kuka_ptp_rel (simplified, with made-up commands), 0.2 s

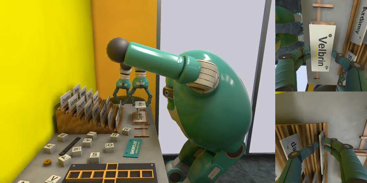R joints 100 81 -69 137 84 -83 -97, 406 -206 60, 16 -1 -99, -99 4 -16, 11, tips 0 -15 145, 12 14 147, -12 14 147. L joints 133 29 -83 118 -77 77 112, 294 -68 92, 0 1 -100, 100 -6 0, 54, tips 0 36 145, 12 -35 146, -12 -35 147. Torso joints 385. Base. Camera 367 946 414, -5 -97 -24, -100 6 -1

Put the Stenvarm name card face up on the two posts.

R: GRIP(10.7)
R: SET_index({index_x 0.0, index_y -1.2, index_z 0.0})
L: GRIP(51.3)
